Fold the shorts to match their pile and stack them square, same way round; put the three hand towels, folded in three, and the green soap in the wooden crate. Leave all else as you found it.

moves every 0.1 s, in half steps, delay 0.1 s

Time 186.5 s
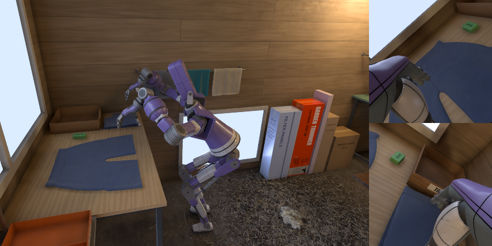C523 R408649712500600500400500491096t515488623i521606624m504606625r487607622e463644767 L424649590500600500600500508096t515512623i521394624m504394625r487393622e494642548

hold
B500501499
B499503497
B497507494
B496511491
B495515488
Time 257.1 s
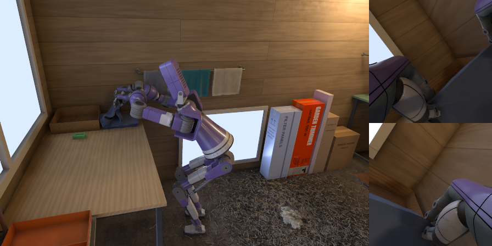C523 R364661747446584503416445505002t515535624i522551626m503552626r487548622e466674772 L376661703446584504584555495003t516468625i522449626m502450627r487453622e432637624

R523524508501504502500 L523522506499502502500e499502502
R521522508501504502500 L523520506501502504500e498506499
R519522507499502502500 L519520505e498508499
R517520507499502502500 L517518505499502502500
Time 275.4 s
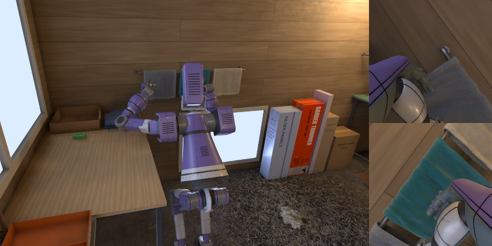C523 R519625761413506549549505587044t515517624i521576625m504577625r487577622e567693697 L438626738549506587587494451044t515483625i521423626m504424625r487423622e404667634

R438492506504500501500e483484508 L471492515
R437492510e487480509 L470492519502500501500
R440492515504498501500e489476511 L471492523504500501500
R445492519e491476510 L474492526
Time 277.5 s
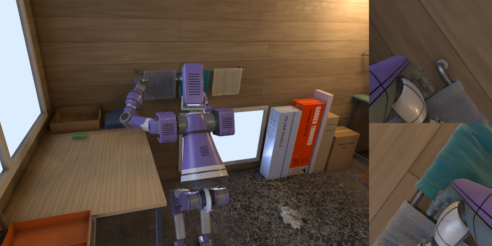C523 R487621779412501548548500588044t515517624i521576625m504577625r487577622e560675704 L422621760549500587587499451044t515483625i521423626m504424625r487423622e410665646

R489500520e499480504 L500500523
R482500512e493484502 L511500520
R477502502e487490501 L519500515
R476500496e484494500 L522498510
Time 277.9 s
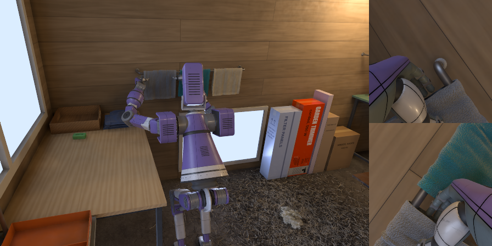C523 R484621783412501548548500588044t515517624i521576625m504577625r487577622e559671705 L422621765549500587587500451044t515483625i521423626m504424625r487423622e413664650

R475500493e482496497 L523498506
R477500494e482498497 L523500506
R481500495e486498498 L521500506
R485500496e488498499 L517502505
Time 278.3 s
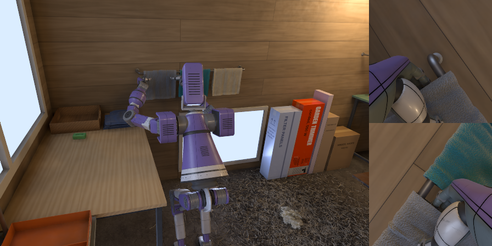C523 R479621782412501548548500588044t515517624i521576625m504577625r487577622e555670705 L427621767549500587587500451044t515483625i521423626m504424625r487423622e415664652

R490500497e494500498
L502500501
R500500500
hold
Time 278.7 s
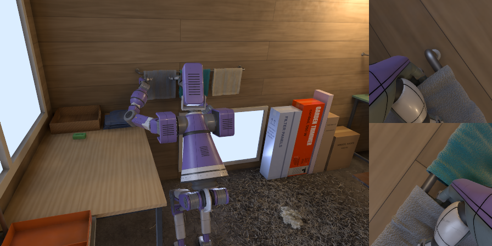C523 R476621781412501548548500588044t515517624i521576625m504577625r487577622e554670704 L429621768549500587587499451044t515483625i521423626m504424625r487423622e416665653

hold
hold
hold
hold
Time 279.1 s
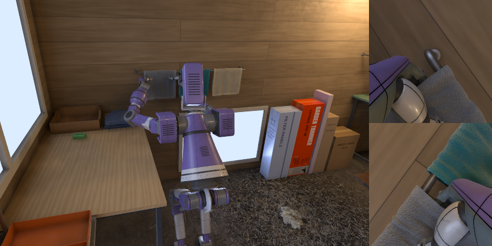C523 R476621781412501548548500588044t515517624i521576625m504577625r487577622e554670704 L429621768549500587587499451044t515483625i521423626m504424625r487423622e416665653

hold
hold
hold
hold
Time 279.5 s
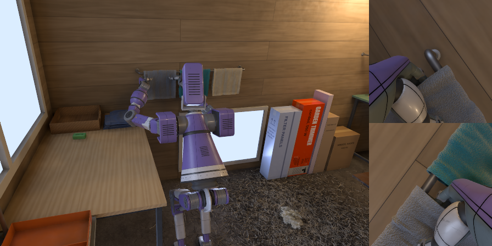C523 R476621781412501548548500588044t515517624i521576625m504577625r487577622e554670704 L429621768549500587587500451044t515483625i521423626m504424625r487423622e416665653

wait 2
Rt500503500i500497500m500498500r500497500 Lt500497500i500504500m500503500r500503500
Rt500505500i500495500m500496500r500495500 Lt500495500i500506500m500505500r500505500
Rt500505500i500495500m500496500r500495500 Lt500495500i500506500m500505500r500505500
Rt500505500i500495500m500496500r500495500 Lt500495500i500506500m500505500r500506500
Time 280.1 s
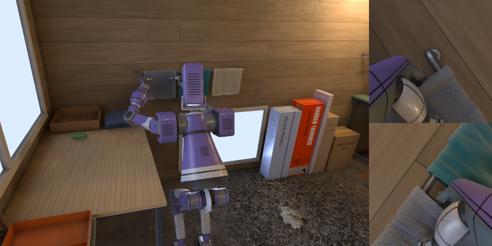C523 R476621781412501548548500588038t515521624i521573625m504574625r487573622e554670704 L429621768549500587587500451037t515480625i521428626m504427625r487427622e416665653

Rt500504500i500495500m500496500r500495500 Lt500496500i500506500m500505500r500506500
Rt500504500i500495500m500496500r500495500 Lt500495500i500506500m500505500r500506500
Rt500504500i500495500m500496500r500495500 Lt500495500i500506500m500505500r500506500
Rt500504500i500495500m500496500r500495500 Lt500495500i500506500m500505500r500506500
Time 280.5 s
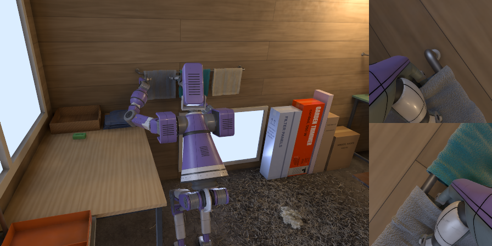C523 R476621781412501548548500588027t515525624i521567625m504569625r487567622e554670704 L429621768549500587587500451025t515474625i521435626m504434625r487434622e416665653

Rt500505500i500495500m500496500r500495500 Lt500495500i500507500m500505500r500506500
Rt500505500i500495500m500496500r500495500 Lt500495500i500507500m500505500r500506500
Rt500505500i500495500m500496500r500495500 Lt500495500i500507500m500505500r500506500
Rt500505500i500494500m500496500r500495500 Lt500495500i500507500m500505500r500506500
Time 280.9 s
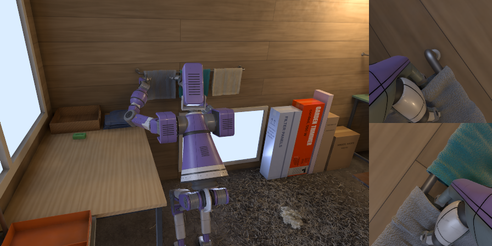C523 R476621781412501548548500588016t515531625i521561626m504564625r487561622e554670704 L429621768549500587587499451012t515468625i521443626m504440626r487441622e416665653

Rt500505500i500494500m500496500r500495500 Lt500495500i500507499m500506500r500506500
Rt500505500i500494500m500496500r500495500 Lt500494500i500508498m500506500r500506500
Rt500505500i500494500m500496500r500495500 Lt500494499m500506499r500506500
Rt500505500i500494499m500495500r500495500 Lt500492499m500506499r500505499
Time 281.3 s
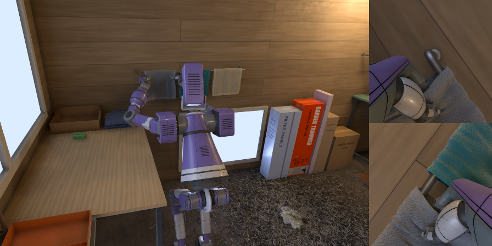C523 R476621781412501548548500588005t515536625i521554626m504559625r487555622e554670704 L429621768549500587587499451003t515465625i521448626m504446626r487449622e416665653

Rt500506499i500493498m500495500r500494500 Lt500497499i500503499m500507499
Rt500508499m500495500r500494500 Lt500495499i500504499m500502500
Rt500504499i500496499m500495500 Lt501481494i499512496m501505497
Rm500494500 Lt503469487i498518492m501508495
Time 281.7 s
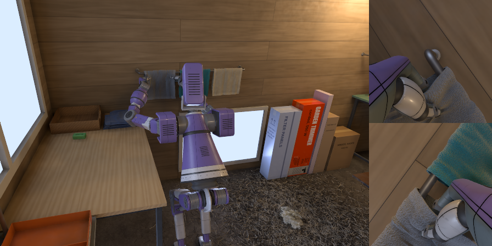C523 R476621781412501548548500588001t515538626i522553626m504554626r487548622e554670704 L429621768549500587587499451002t516465626i522449626m503449627r487453621e416665653

Rm500494500 Lt504461481i496523489m501511493
Rt500506498i499495498m500498499
Rt501520494i498488496m500496497
Rt503532487i498482492m501493495
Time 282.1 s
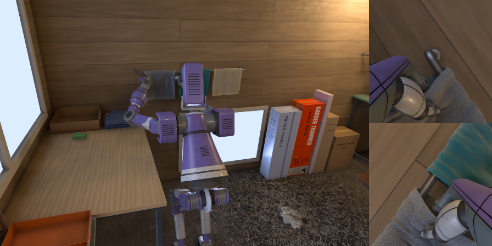C523 R476621781412501548548500588000t515536626i522552626m504551626r487546622e554670704 L429621768549500587587500451000t516463625i522448626m502450625r487453621e416665653

Rt504539481i497476489m501489494 Lt503462481i496524488m503510495
hold
hold
hold
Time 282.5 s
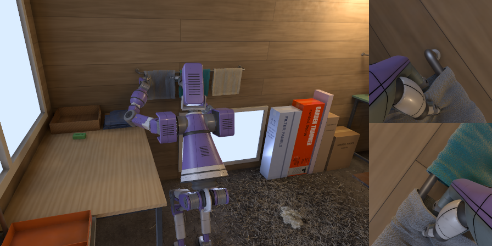C523 R476621781412501548548500588000t515539625i522552626m503552626r487546622e554670704 L429621768549500587587500451000t516463625i522448626m502450625r487453621e416665653

hold
L501500498
R501500498
L500500500
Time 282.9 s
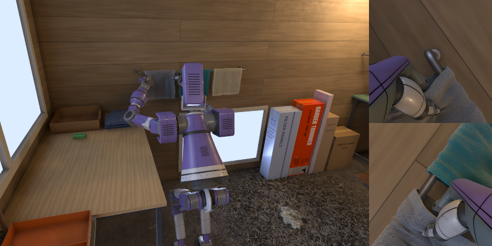C523 R476621781412501548548500588000t515539625i522552626m503552626r487546622e554670704 L429621767549500587587500451000t516463625i522447626m502450625r487453621e415665653

hold
hold
hold
hold
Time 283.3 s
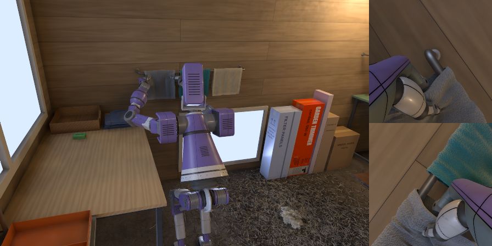C523 R476621781412501548548500588000t515539625i522551626m503552626r487546622e554670704 L429621768549500587587500451000t516463625i522447626m502450625r487453621e415665653

hold
hold
hold
hold
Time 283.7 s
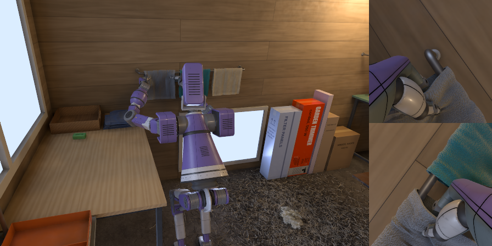C523 R476621781412501548548500588000t515539625i522551626m503552626r487546622e554670704 L429621768549500587587500451000t516463625i522447626m502450625r487453621e415665653

R503498490 L503498490
R507498481 L505498481498500499500
R509496475498500499500 L505496474
R507496473496500499500 L507496473496500499500
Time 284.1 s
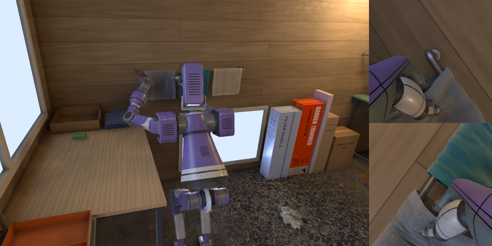C523 R478621778413501549549500587000t515539625i522551626m503552626r487546622e555671704 L430621765549500587587499451000t516463625i522447626m502450625r487453621e415665652

R508494471496500499500e520492503 L508496471
R510492470496500499500e530484506 L508492469496500499500
R510488470496500499500e521486506 L509488467496500499500
R509488467496500499500e512492503 L509486467496500499500
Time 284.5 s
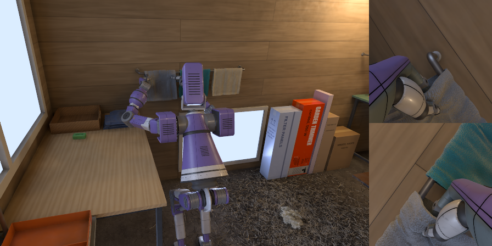C523 R480619772413503549549502587000t515539625i522551626m503552626r487546622e559670705 L432619758549502587587497451000t516463625i522447626m502450625r487453621e412665649

R509482465496500499500 L509482465496500499500
R510476463496500499500 L510476463496500499500
R511474466496500499500 L509476465496500501500e488480484
R510472463496498499500 L510472463496500501500
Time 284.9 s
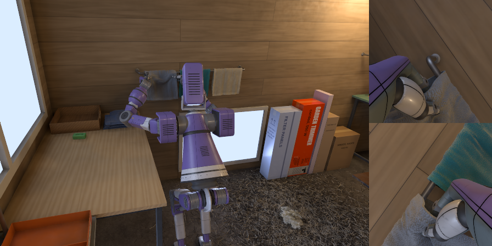C523 R482615764413505549549505587000t515539625i522551626m503552626r487546622e560668706 L434615750548504587588495452000t516463625i522447626m502450625r487453621e410663646

R510472463496498499500 L510472463496500499500
R510472461496500499500 L510472461496502499500
R512476462496500499500e503478503 L510476461496500499500
R512478462496500499500 L510478461496500499500
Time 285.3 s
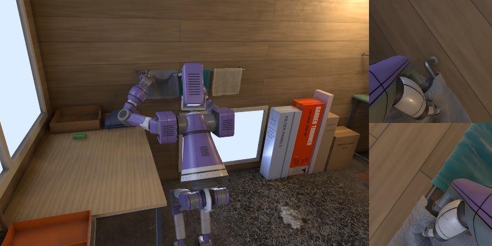C523 R484609756413507548548507587000t515539625i522551626m503552626r487546622e560664706 L436609742549507587587493452000t516463625i522447626m502450625r487453621e408659643

R510482463 L512482464
R510482463498500499500 L510484463498500499500
R510486463 L510486463e492482483
R510486463498500499500 L510486463498500499500e492484483
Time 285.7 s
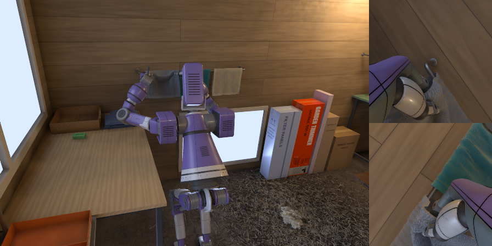C523 R487605748413508548549508587000t515539625i522551626m503552626r487546622e560661706 L438605734548508587587492452000t516463625i522447626m502450625r487453621e406656641

R509488465 L511486466
R508490469498500499500 L508490469498500499500
R507490473 L508490471
R507490473498500499500 L509492473498502499500
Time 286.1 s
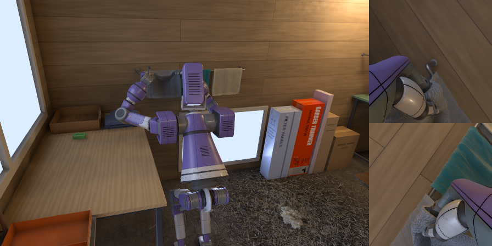C523 R489603740413509548549509587000t515539625i522551626m503552626r487546622e560659706 L440603726548509587587491452000t516463625i522447626m502450625r487453621e405654637

R507494475 L506492477
R506496479499500498500e504488501 L505494481498500499500
L503498488
R502498499
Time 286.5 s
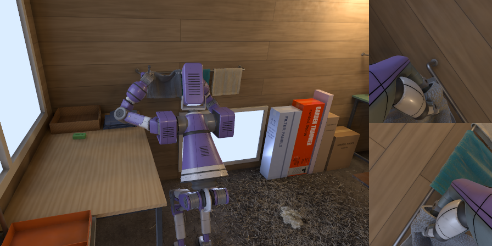C523 R490602735413510548549510587000t515539625i522551626m503552626r487546622e560656706 L442601721549510587587490452000t516463625i522448626m502450625r487453621e404652636

R500500500 Lt504462481
hold
hold
hold
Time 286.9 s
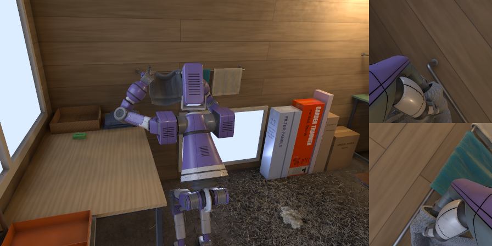C523 R490601735413510548549510587000t515539625i522551626m503552626r487546622e560656706 L442601721549510587587490452000t516463625i522447626m502450625r487453621e404652636

hold
hold
hold
hold
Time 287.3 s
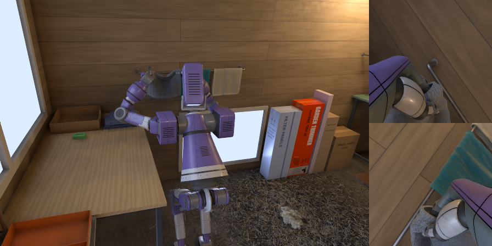C523 R490602735413510548549510587000t515539625i522551626m503552626r487546622e560656706 L442602722549510587587490452000t516463625i522447626m502450625r487453621e404652636

hold
hold
hold
hold
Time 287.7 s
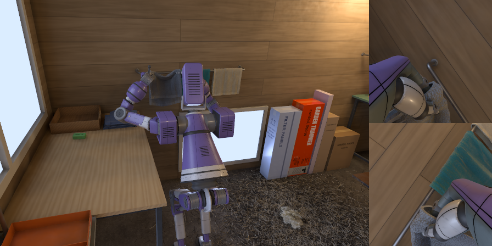C523 R490602735413510548549510587000t515539625i522551626m503552626r487546622e560656706 L442602722549510587587490452000t516463625i522447626m502450625r487453621e404652636

hold
hold
hold
hold
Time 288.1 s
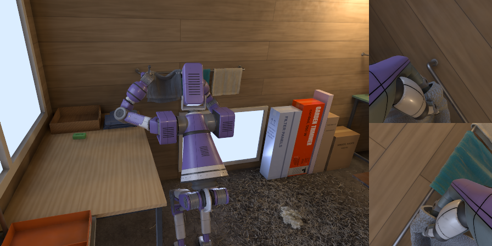C523 R490602735413510548549510587000t515539625i522551626m503552626r487546622e560656706 L442602722549510587587490452000t516463625i522447626m502450625r487453621e404652636

hold
hold
B500499503
B500497509
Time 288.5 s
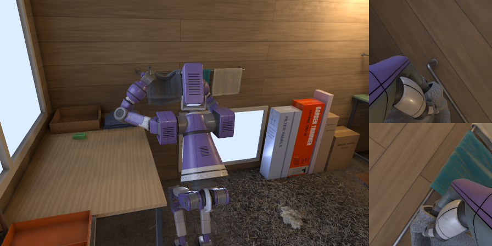C523 R490602735413510548549510587000t515539625i522551626m503552626r487546622e560656706 L442602721549510587587490452000t516463625i522447626m502450625r487453621e404652636

B500495516
B499494522
B499492528
B499490535
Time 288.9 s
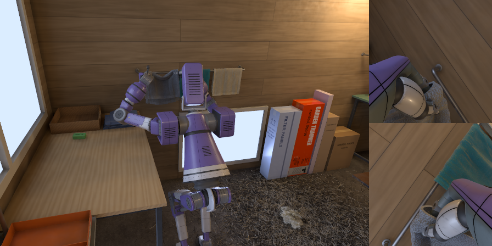C523 R485602734410510543544510589000t515539625i522551626m503552626r487546622e556656708 L437602717544510589590490457000t516463625i522447626m502450625r487453621e404652631

B499488541
B499486547
B500484553
B500483558
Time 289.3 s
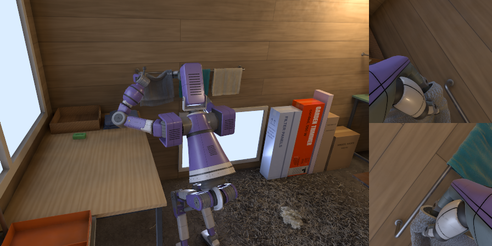C523 R470601727405510529530510595000t515539625i522551626m503552626r487546622e544656713 L425602703530510595595490471000t516462625i522447627m502450626r487453621e406652612

B499482562
B499481566
B499480570
B499479573
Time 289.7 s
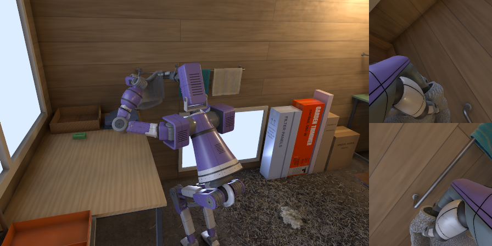C523 R454601716401510512513510599000t514539625i522551626m503552626r487546622e532656715 L415601685513510599599490488000t516461625i522447627m502450625r487453621e411652595

B499478576
B500477577
B500476579
B499476582
